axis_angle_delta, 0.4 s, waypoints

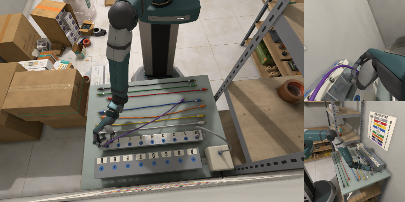R 748 -241 75, 92 27 -30, 28 -96 0, 0, tips 17 36 106, 19 54 108, 7 45 62. Base. Camera 884 -10 827, -44 -3 -90, -1 100 -3

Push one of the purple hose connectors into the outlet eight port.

position: -0.4 0.4 -1.2; thumb: 0.1 0.6 -0.3; index: 0.1 -0.6 -0.4; middle: 0.0 -0.1 0.1
base: 0.0 0.0 0.0
